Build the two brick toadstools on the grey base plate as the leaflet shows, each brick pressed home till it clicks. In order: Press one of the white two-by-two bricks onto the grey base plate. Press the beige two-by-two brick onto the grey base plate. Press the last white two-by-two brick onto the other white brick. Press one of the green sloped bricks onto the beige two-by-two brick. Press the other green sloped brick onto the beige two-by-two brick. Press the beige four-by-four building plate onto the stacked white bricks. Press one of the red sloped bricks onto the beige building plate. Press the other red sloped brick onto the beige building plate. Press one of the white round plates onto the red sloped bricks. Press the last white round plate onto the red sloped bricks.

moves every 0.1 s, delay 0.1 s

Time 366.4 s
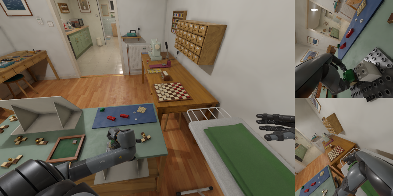C537 R592572308422547542557524578096t517487622i529606624m506607625r482607621e618579186 L447658351450586492537512408014t516475623i525435624m506455563r486457557e407609279

L499508500
L499508499500500500500
L498509499
hold
L498508500t505471490
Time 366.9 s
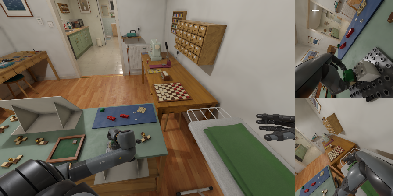C537 R592572308422547542557524578096t517487622i529606623m506607625r482607621e618579187 L447659352450586493537514408013t515475623i525435624m506455563r486457557e407610279

L498505500e498498502
L498503500
hold
hold
L499503500
hold
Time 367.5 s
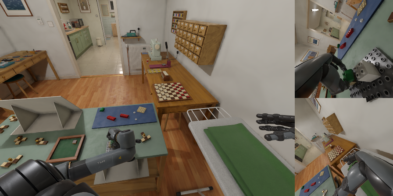C537 R592572308422547542557524578096t517487622i529606624m506607625r482607621e618579186 L447659351450586492538513408013t515475623i525435624m506455563r486457557e407609279

Lt503481495i498520493
Lt501495499i500505499
L499502500t500501500i500499500
L499501500t500501500i500499500
L499500500t500501500i500498500
L499499500t500502500i500498500
L500495500t501507500i501493500m500501503r500501502
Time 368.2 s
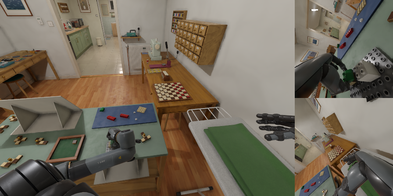C538 R592572307422547542557524578096t517487622i529606624m506607625r482607621e618579186 L447659351450586492537513408017t514477623i525432625m506455563r486457557e407609279

L503487500t502507500i501492500m500501507r500501505
L504479504t502503500i501495500m500501508r500501505
L502472513500502500500t501503500i500496500m500500507r500501505
L498470523500503500500m500500505r500501505
L490476534500504500500r500501505
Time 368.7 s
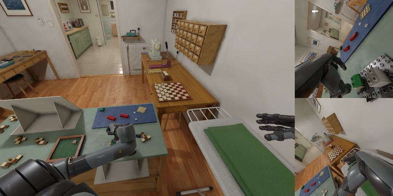C537 R592572308422547542557524578096t517487622i529606623m506607625r482607621e618579186 L447649355450586493536513407027t516484623i526424625m506456572r487459562e407608281

L484485543500505500500m500500502e495486519
L480493546500505500500e495485518
L479496546500505500500e497487516
L478498546500505500500e499488515
L478499546500506500500
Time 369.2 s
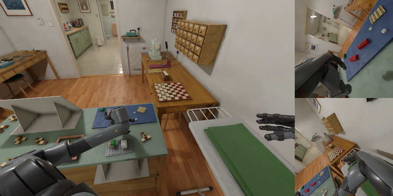C538 R592571307422547542557524578096t517487622i529606624m506607625r482607621e618579186 L438643378450586496528511405029t516485623i526423625m506456575r487460567e406601291

L478498546501506499500
L478499546501505499500
L478499546501505500500
L478499546501506500500
L478500546500506500500
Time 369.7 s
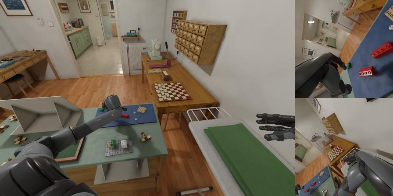C538 R592572307422547542557524578096t517487622i529606623m506607625r482607621e618579186 L426642404450586500519511402029t516485623i526423625m506456575r487460567e408597300

L478501545500506500500
L477505544501506500500
L477512540501505500500
L479520530501504500500
L483525519501504500500
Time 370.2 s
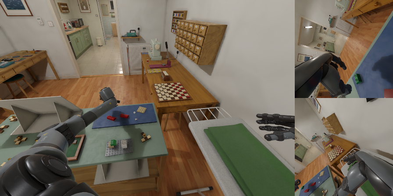C538 R592572307422547542557524578096t517487622i529606624m506607625r482607621e618579186 L413645427450587504510510401029t516485623i526423625m506456575r487460567e418593313

L489523508
L494516502
L498509500
hold
hold
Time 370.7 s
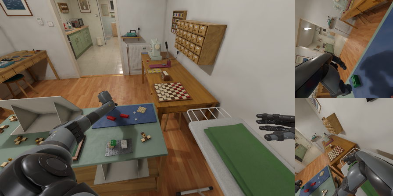C538 R592572307422547542557524578096t517487622i529606624m506607625r482607621e618579186 L409653431450587506507510401029t516485623i526423625m506456575r487460567e425594316

L500501499
hold
L498503499
L495512498
L493520497
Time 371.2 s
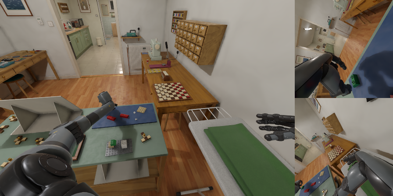C538 R592572307422547542557524578096t517487622i529606624m506607625r482607621e618579186 L408654430450586506507511401029t516485623i526423625m506456575r487460567e425595316

L494521498
L495516499
L497508499
hold
hold
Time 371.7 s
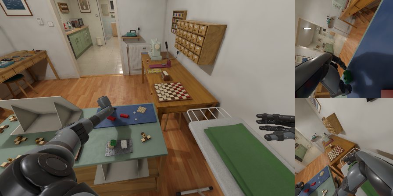C538 R592572307422547542557524578096t517487622i529606624m506607625r482607621e618579186 L406662430450586506507511401029t516485623i526423625m506456575r487460567e429597317

L500500500t501496500i500503500
L500500500500499500500t501495500i500504500
Li500504500
Lt500496500i500504500
Li500504500
Lt500497500i500504500
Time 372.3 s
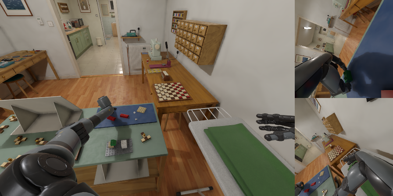C538 R592572307422547542557524578096t517487622i529606624m506607625r482607621e618579186 L406662430450586505507511401022t517480623i526427625m506456575r487460567e429597317

Li500504500
Lt500497500i500504500
Lt500497500i500504500
L500500500t500501500i500501500
Lt501489498i499511497m500500498r500500498
Lt502477494i498522492m500500497r500500497
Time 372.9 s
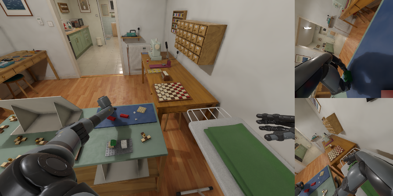C538 R592572307422547542557524578096t517487622i529606624m506607625r482607621e618579186 L406662430450586505507511401017t517477623i525432625m506456575r487460567e430597317

Lt503470490i498528488
Lm500500497r500500497
Lt506471490i498529488m500500497r500500497
Lm500500497
Lm500500497r500500497
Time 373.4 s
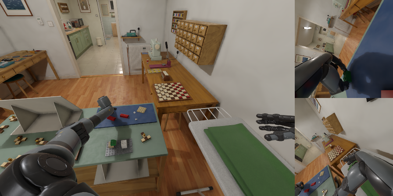C538 R592572307422547542557524578096t517487622i529606623m506607625r482607621e618579186 L406662430450586505507511401012t513474622i525434624m506456570r487460562e430597317

L500497500i498529487m500500497
L500488500
L500479497t508471490m500500497r500499497e479493493
L504471489500499499500
L509470478500497499500
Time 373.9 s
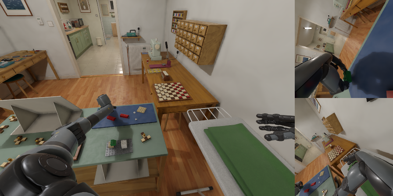C538 R592572307422547542557525578096t517487622i529606624m506607625r482607621e618579186 L406658429450586506507511401012t514474623i525434625m506456566r487459559e425595315

L514475466500496500500t509471490m500499498r500499499
L518483458500495501500
L519490455499495500500
L520495454499495500500
L520497453499495500500
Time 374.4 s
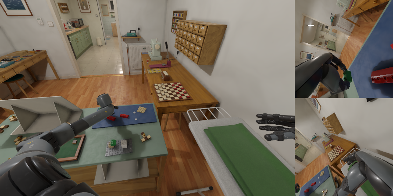C538 R592572308422547542557524578096t517487622i529606624m506607625r482607621e618579186 L414646411450587503514512402013t516475623i525434625m506455563r487458557e408594302

L520497453499495500500e486501478
L520497453499495501500e488501480
L519497453499494501500
L520497453499494500500
L520497454499495500500
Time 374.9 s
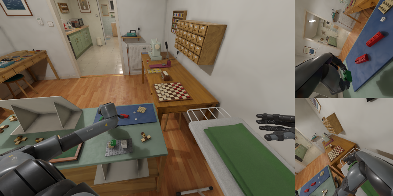C538 R592572308422547542557524578096t517487622i529606624m506607625r482607621e618579186 L425644385449586499522512403014t516475623i525434625m506455563r487458557e400595290

L520497454499495500500
L520499453500495500500e499507485
L520503453500495501500e501508486
L518508458499495501500e504511487
L514518468499495500500e506512490
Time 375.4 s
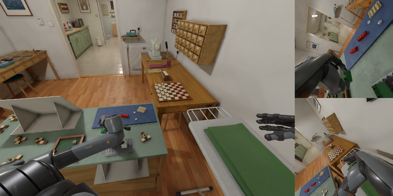C538 R592571308422547542557524578096t517487622i529606624m506607625r482607621e618579186 L436643360450586495530513406014t516475623i525434625m506455563r487458557e398599280

L510524479499496500500
L505523490
L501517497
L500509499
hold
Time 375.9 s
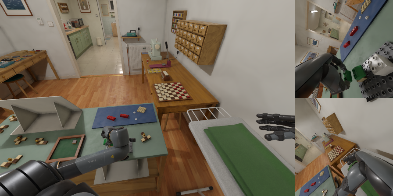C538 R592571307422547542557524578096t517487622i529606624m506607625r482607621e618579186 L440653349449586492535512407014t516475623i525434625m506455563r487458557e401604276

L500500500
hold
L501501501
L503504501502498500500
L504507502503497500500
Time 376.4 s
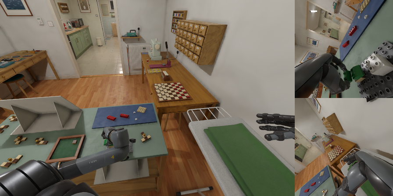C538 R592571307422547542557524578096t517487622i529606624m506607625r482607621e618579186 L441655350450586492535512407014t516475623i525434625m506455563r487458557e401604276

L503508502502498500500
L501507501501499500500
L499504500
L498501499
L499501498
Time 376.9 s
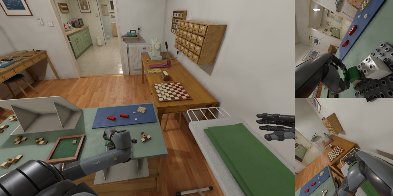C537 R592571308422547542557524578096t517487622i529606623m506607625r482607621e618579186 L441658350450586493538515409013t516475623i525434625m506455563r487458557e404606276

L501501499
L503501500
L503500502
L500500503
L498500503
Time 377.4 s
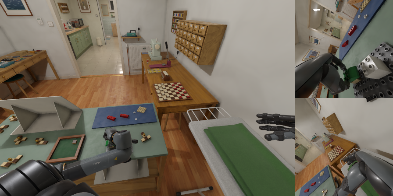C537 R592571308422547542557524578096t517487622i529606624m506607625r482607621e618579186 L442658350450586493538515409014t516475623i525434625m506455563r487458557e404607277

L497500500t508470490r500499500
L497501498
L499502498
L501503499
L501507499
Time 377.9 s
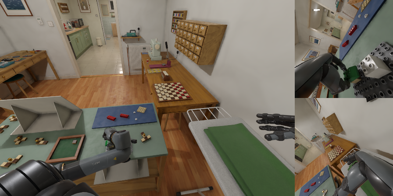C537 R592571308422547542557524578096t517487622i529606623m506607625r482607621e618579186 L441658350450586493538515409014t517475623i525434625m506455563r486457557e404606276

L500509499
L500508499
L500509498
hold
L499507499
L499505499
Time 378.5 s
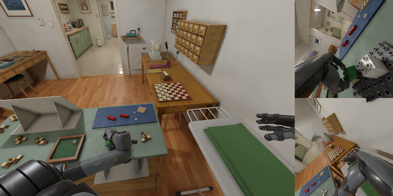C537 R592572308422547542557524578096t517487622i529606624m506607625r482607621e618579187 L442659351450586494538516409013t515474623i525434625m506455563r486457557e404607277

L499503499
hold
L500503499
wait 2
Lt506481495i498520493
L500502500t501495499i499505499
L500501500t500501500i500499500
L499500500t500501500i500499500
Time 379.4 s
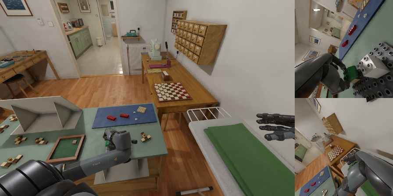C537 R592571308422547542557524578096t517487622i529606623m506607625r482607621e618579186 L442659350450586493538515409014t516474623i525433625m506455563r486457557e404607276

L499499500t500502500i500499500
L500498500t500502500i500498500
L502493500t501507500i501494500m500501503r500501502e499497503
L503487500t501507500i501493500m500501507r500502506e499496505
L505481501t501505501m500502507r500503507
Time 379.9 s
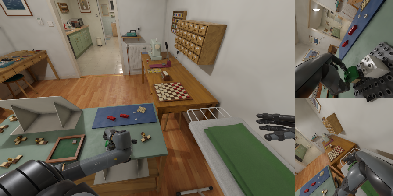C538 R592571307422547542557524578096t517487622i529606624m506607625r482607621e618579186 L442657350450586493538515409020t516478623i526429625m506456564r486457557e404607276

L506477501i500498500m500500507r500502506
L506478501m500500505r500500504
L505482501m500499504r500500503
L502490500
hold
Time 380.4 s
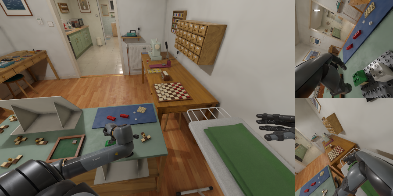C538 R592572307422547542557524578096t517487622i529606624m506607625r482607621e618579186 L445647351450586493538515409027t516483624i526424625m506457574r487460565e404606279

L500500500
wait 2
Lt500503500i500496501
Lt500512501i501486502
Lt500522500i502477500
Lt500525498i502476498
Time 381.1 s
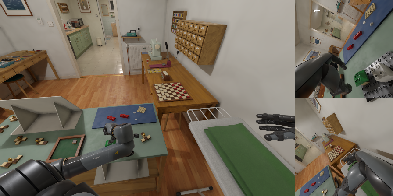C538 R592572307422547542557524578096t517487622i529606624m506607625r482607621e618579186 L445646350450586493538515409033t516487624i527419626m506456575r487460566e404606279

Lt501519497i502484497
hold
hold
hold
hold
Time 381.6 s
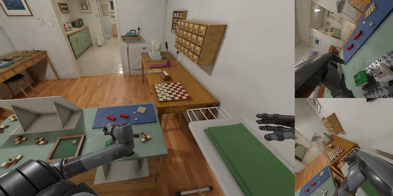C538 R592572307422547542557524578096t517487622i529606624m506607625r482607621e618579186 L445646351450586493538515409071t517513622i529395624m506456575r487460566e404606279

L504500509500502498500t500488502i499509501
L510499520501504496500t500484501i499515501
L515499530501506494500t500483497i499514499e507500517
L519499537500508493500t500488492i499512493e509499521
L522498543500510492500t500488486i499512486e511499522
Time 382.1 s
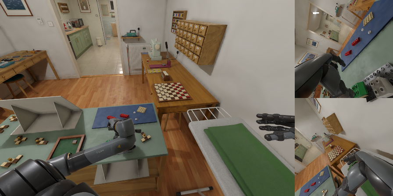C537 R592572307422547542557524578096t517487622i529606623m506607625r482607621e618579186 L450646361455589497533513406046t517496622i527410624m506456575r487460566e406606283

L523498546501510491500t500490494i500508496e513499523
L523499546500510491500t500488499i499511499m500500498r500500498
L523499546500511491500t500499497i500501496m500500501r500500501
L524498547500511491500t500498498i500504497m500500499r500499500
L524498547500511490500t500490497i499510496m500500498r500499498
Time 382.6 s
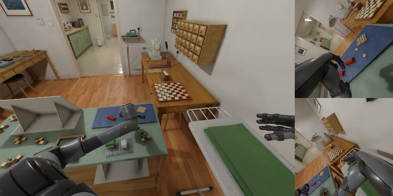C538 R592571307422547542557524578096t517487622i529606624m506607625r482607621e618579186 L463645386469595503516508402026t518483612i526424614m506456574r487460566e414606296

L524498547499511490500t500502497i500498496m500500501r500500501
L523499547499510491500t500498499i500501498m500501500r500501500e522491527
L523499548499510491500t500505497i501495497m500500502r500501502
L523499548499510491500t500505498i501496498
L524503547498511491500
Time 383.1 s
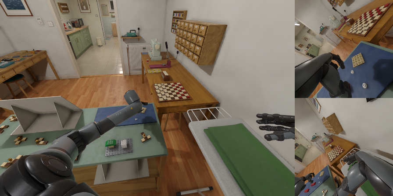C538 R592572307422547542557524578096t517487622i529606624m506607625r482607621e618579186 L476645412486599503498503400024t517481609i526426610m506457574r487460566e427602311

L523508545498511491500
L519517537498509492500t500501500i500499500
L513524526499507494500
L507524513
L502519504501501499500
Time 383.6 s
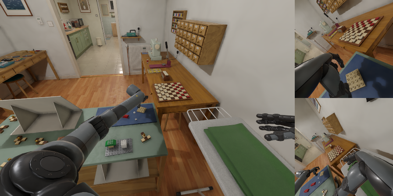C538 R592572307422547542557524578096t517487622i529606623m506607625r482607621e618579186 L486653431500600499482499402030t517485608i527422609m506456575r487460567e447595323

L499511500
hold
hold
hold
L500509499t500503503i500498504
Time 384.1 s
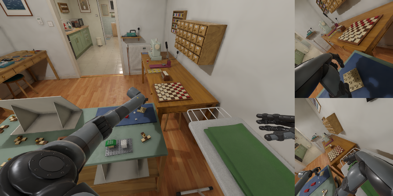C538 R592572307422547542557524578096t517487622i529606624m506607625r482607621e618579186 L487657431500600500482500402030t517485608i527422609m506456575r487460567e451595324

L500518498500499500500
L500520498i500498503
L500517499
L500513500
L500509499
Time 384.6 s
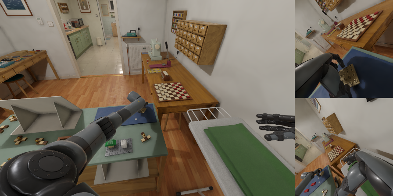C538 R592572307422547542557524578096t517487622i529606623m506607625r482607621e618579186 L486665431500600500483500402034t517488611i527420613m506456575r487460567e455596323

L500504499
hold
hold
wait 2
Li500503497
Li500505497
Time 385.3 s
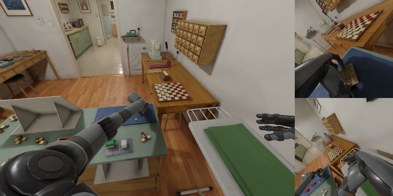C537 R592572308422547542557524578096t517487622i529606624m506607625r482607621e618579186 L487666431500600501483501402034t517488611i527419612m506456575r487460567e456596324

hold
Lt500499500i500500501
Lt500494500i500503500m500500499r500499499
Lm500500497r500500498
Lt500495499i500504499r500500497
Li500505499m500500497r500500497
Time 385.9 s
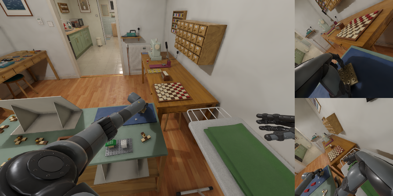C537 R592572308422547542557524578096t517487622i529606624m506607625r482607621e618579186 L487667431500600500483500402032t517487611i527422610m506456573r487460566e456596324

Lt501494499m500500497r500500497
Lt501493499i500506498m500500497
Lt501492499i500507498m500500497r500499498
hold
L500495500t501491499i500508498m500500498r500499498
L500487500
L498477497500502500500t501489498i499509497m500500498r500499498
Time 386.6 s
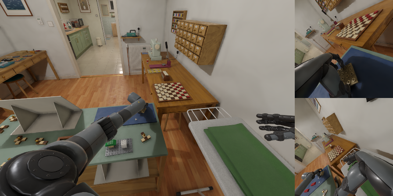C538 R592572307422547542557524578096t517487622i529606624m506607625r482607621e618579186 L487666431500600500483500402032t517488611i527422610m506456568r487459561e456597323

L497472491500505500500
L493471479500510500500t501488498i499511497m500499498r500499498
L490474466500514500500e446504482
L487480456499517500500
L486486450499519500500t502487498m500500498r500500498
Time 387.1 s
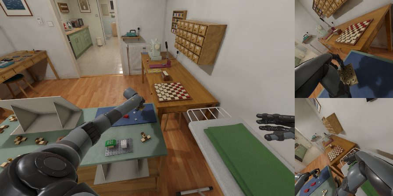C538 R592572307422547542557525578096t517487622i529606624m506607625r482607621e618579186 L484653422499600501470501405032t516487611i527422610m506455565r487458558e436599318

L486490449499520500500
L486492448499519500500
L486493448499519499500
L486494449499519500500
L486493449499519500500
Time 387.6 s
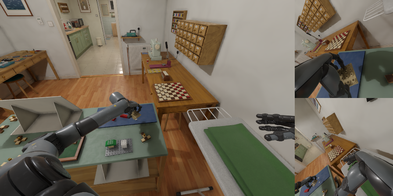C538 R592572307422547542557525578096t517487622i529606624m506607625r482607621e618579186 L476647395499600501438501421032t516487611i527422610m506455563r486458556e409596302

L486493448499519500500
L486493449499519500500
L486495449499519500500
L486500451499518500500t504487498
L487506455499517500500
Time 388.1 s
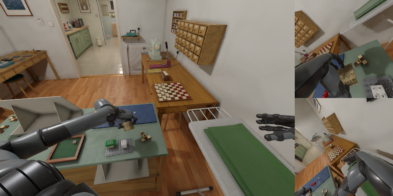C538 R592572307422547542557524578096t517487622i529606624m506607625r482607621e618579186 L469644367499600502415500448032t516487611i527422610m506455563r486458556e392583286

L491514467499514500500
L494521480499510500500
L497521492499505500500
L499517498
L500509500
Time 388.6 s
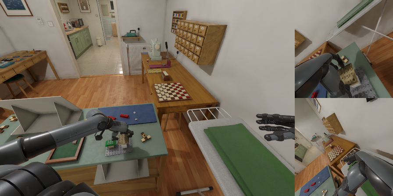C538 R592572307422547542557524578096t517487622i529606623m506607625r482607621e618579186 L464651351499600501405499468032t517487611i527422610m506455563r486458556e388580278

hold
hold
hold
L499505500498500499500
L498509500497501499500
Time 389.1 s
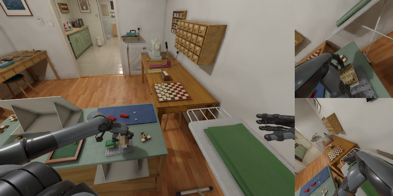C537 R592572307422547542557524578096t517487622i529606624m506607625r482607621e618579186 L464654351499600501405499468032t517487611i527422610m506455563r486458556e388581278

L498509500497501499500
L499507500
L499504500
hold
L499501499
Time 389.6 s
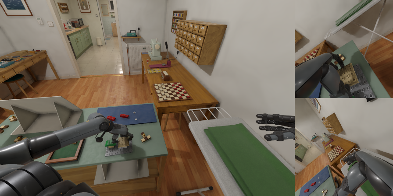C538 R592572307422547542557524578096t517487622i529606623m506607625r482607621e618579186 L464657351500600497405499469032t517487611i527422610m506455563r486458556e389583279

L500501498
L502501499
L502501501
L501501502
L499501503
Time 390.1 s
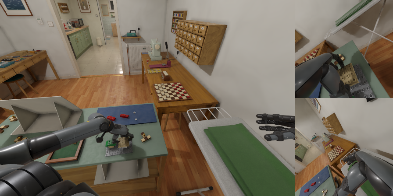C537 R592572308422547542557524578096t517487622i529606624m506607625r482607621e618579186 L464658351500600497405499469032t517487611i527422610m506455563r486458556e389583279

L497501501
Lt500487498
L499502499
L500503499
L500507499
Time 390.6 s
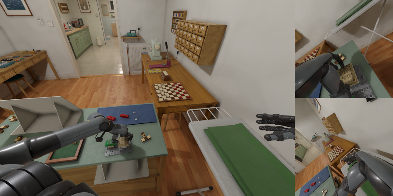C537 R592572308422547542557524578096t517487622i529606624m506607625r482607621e618579186 L463658352500600497405499468032t517487611i527422610m506455563r486458556e389583279

L500510498
L500511498
L499511498
L499511497
hold
